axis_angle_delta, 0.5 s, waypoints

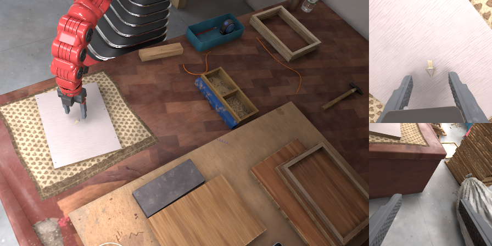R 455 -46 199, 49 68 -55, 87 -40 28, 80. L 446 525 72, 0 0 -100, 67 -74 0, 50. Camera 624 1158 1042, -43 -36 -83, -81 55 19

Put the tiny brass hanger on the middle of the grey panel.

right position: 0.0 0.0 0.0; rotation: 0.47 -0.88 -0.08 0.1
left position: 0.0 0.0 1.1; rotation: -0.20 -0.10 0.97 0.4
